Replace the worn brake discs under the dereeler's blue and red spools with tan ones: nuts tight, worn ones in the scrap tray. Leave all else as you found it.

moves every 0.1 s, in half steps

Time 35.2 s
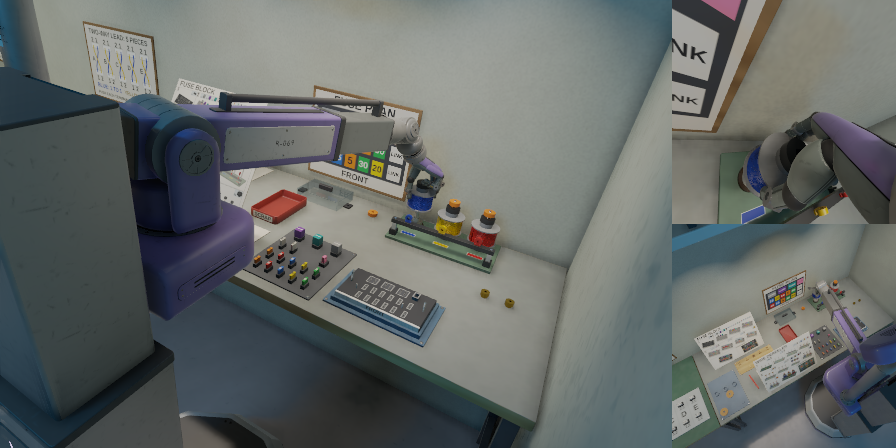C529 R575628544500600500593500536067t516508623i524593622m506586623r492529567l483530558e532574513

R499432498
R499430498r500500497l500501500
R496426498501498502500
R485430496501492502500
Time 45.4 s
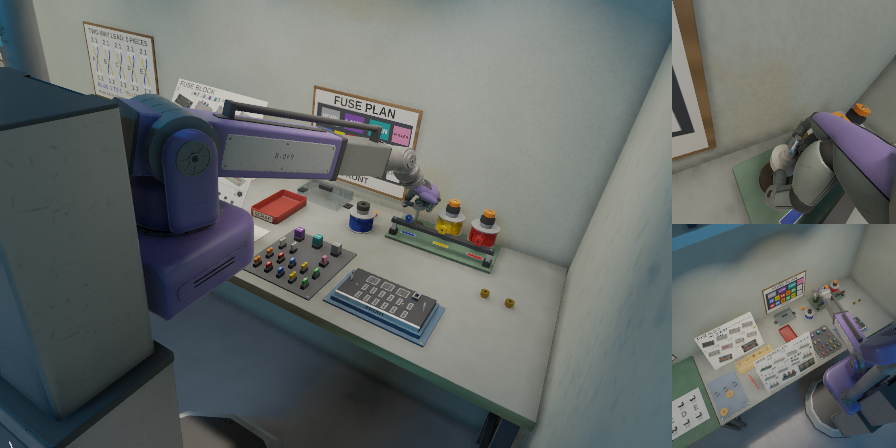C529 R575641545496594534599500512013t517523604i517572605m507532576r492529569l484530560e532590505

R502438499m500499496r500499496l500501499
R502434499
R500434500m500500497r500500497l500501499
R498436497500502500500
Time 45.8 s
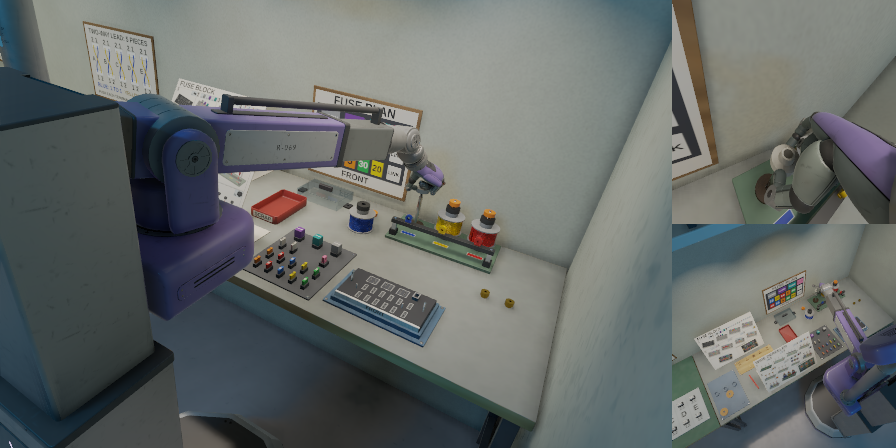C529 R575626545496594534599500512013t517523604i517572605m507531572r492528566l483531558e532578505

R493436480500510500500
R486440459500518500500m500501498r500501498
R474482428500532500500
R463528401500546500500
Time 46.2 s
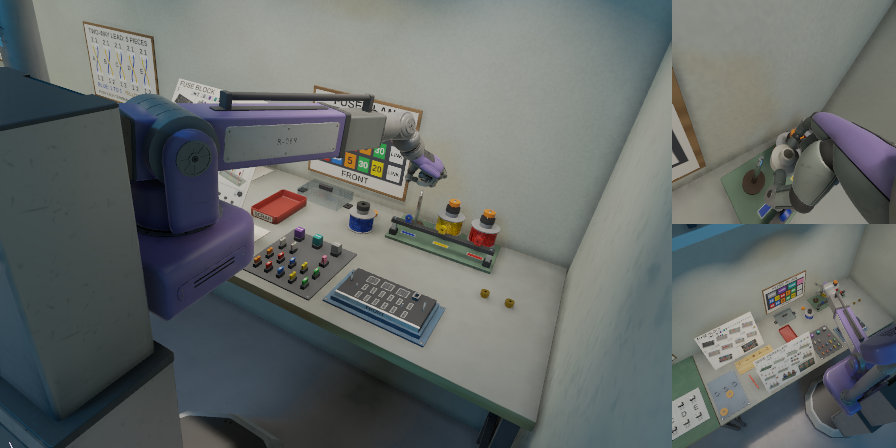C529 R571619534502594534600500494013t517523604i517572605m507532569r492529565l483531557e526570500

R457558393500552500500
R461570398500550500500
R467588411498544501500
R473602426497538500500
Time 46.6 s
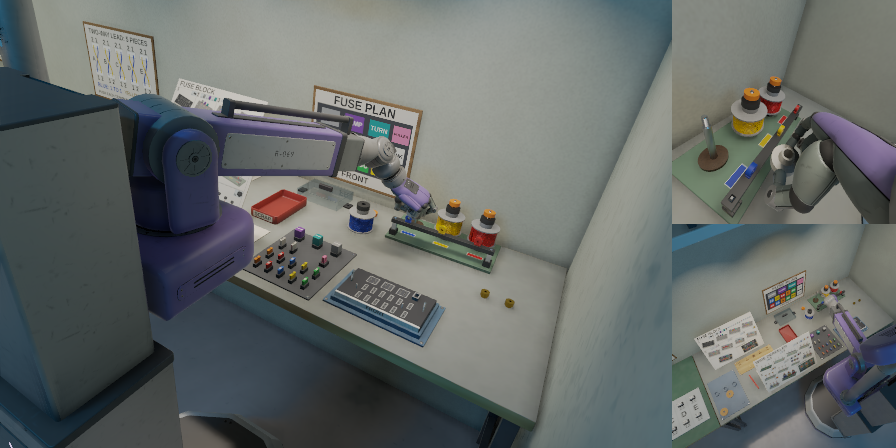C529 R564635514513594533592501461014t517523604i517572605m507532569r492529565l483531557e513582489

R481608448497526500500
R487604470498516501500
R494584485
R498560494
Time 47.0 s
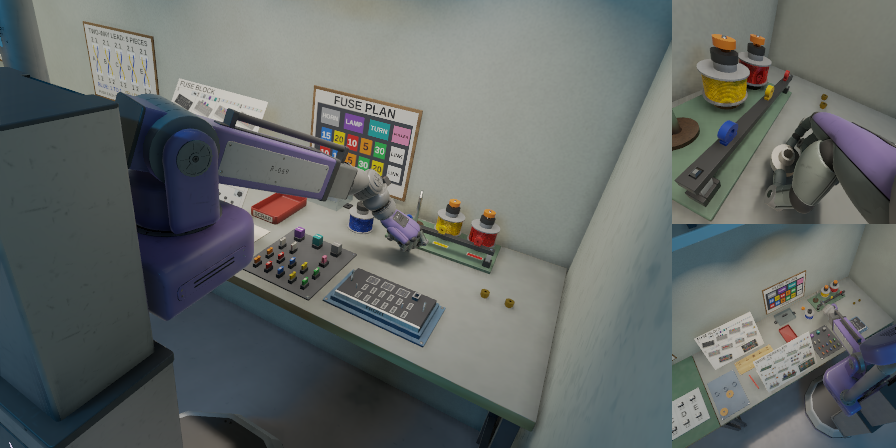C529 R562655508516594531588500452013t517523604i517572605m507532569r492529565l483531557e511599487

R498540497
R499524498
R499512498
hold
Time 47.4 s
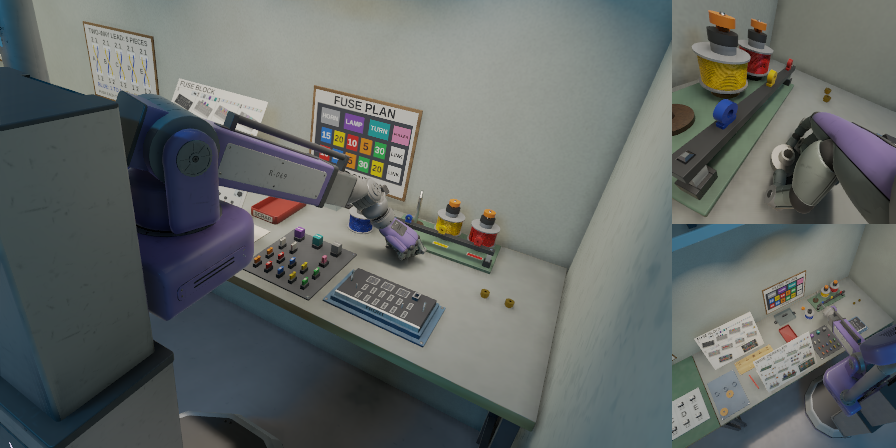C529 R562660508516594530588500452013t517523604i517572605m507532569r492529565l483531557e511604488

hold
Rt501505499i501495499r500500498
Rt500502500i500498500r500500499
Rt500499500i500501500r500500501
Rr500500501
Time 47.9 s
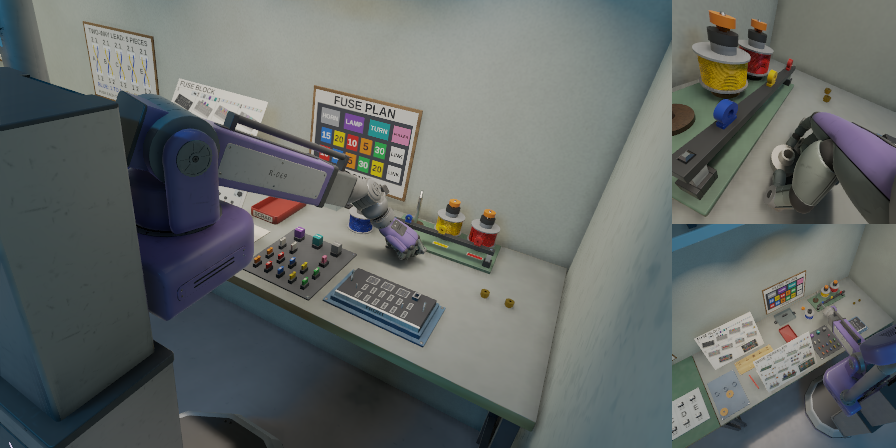C529 R562660508516594530588500452014t517523605i517573605m507532569r493529565l483531557e511604488

Rt500499500i500501499
Rt500499500r500500499
Rt499497501i499503499
Rt499493503i499507502m500500505r500500503l500500502
